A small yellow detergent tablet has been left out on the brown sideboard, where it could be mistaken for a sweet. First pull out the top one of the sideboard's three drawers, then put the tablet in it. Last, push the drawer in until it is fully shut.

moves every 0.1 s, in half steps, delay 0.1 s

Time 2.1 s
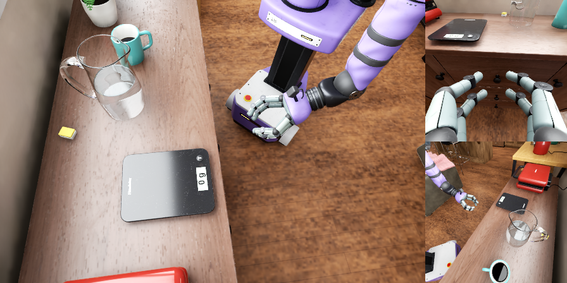C563 R533657342416553488486499599045t518468647i518530647m482530647r482470647e588543367

R450556496497508495500
R468542495
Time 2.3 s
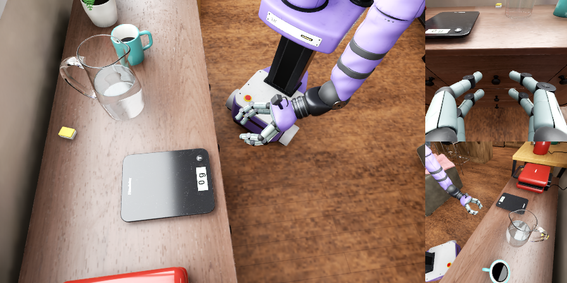C563 R529662342416554491489500599047t518468647i518532647m482532647r482468647e586546366

R483522498
R496508500
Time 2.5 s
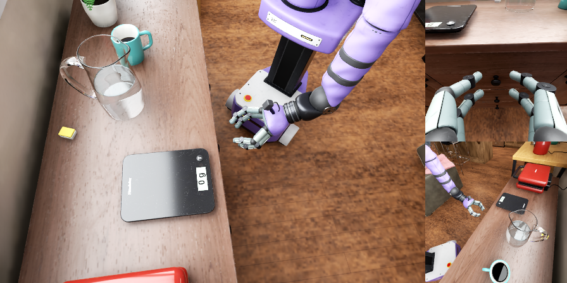C563 R526666341417554491489500599048t518468647i518532647m482532647r482468647e583550364

hold
hold
